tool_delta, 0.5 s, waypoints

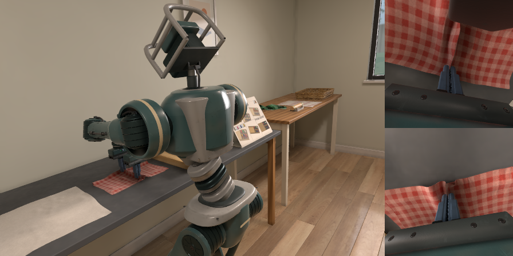R -313 513 1145, -5 100 4, -65 0 -76, 2. L -403 505 1217, 3 100 -3, -65 -1 -76, 2. Base. Camera 1336, -2 25 97, 100 8 0

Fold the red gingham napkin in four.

R497500506500500500499 L497500504501499500499 B500500500
